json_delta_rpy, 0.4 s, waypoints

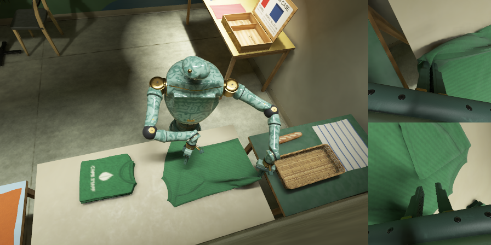R 462 -47 901, 54 -20 -82, 75 -34 57, 24. L 570 456 914, 33 -12 -94, -41 -91 -3, 3. Base. Camera 972 -185 2293, -51 9 -86, 4 100 8

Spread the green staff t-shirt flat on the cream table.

{"right": {"position": {"x": 0.1, "y": 0.1, "z": -0.2}}, "left": {"position": {"x": 40.2, "y": 1.4, "z": -1.7}, "rotation": {"roll": -1.4, "pitch": -10.0, "yaw": 0.1}, "grip": 0.02}, "base": {"forward": 0.0, "left": 0.1, "turn_left": 0.0}}
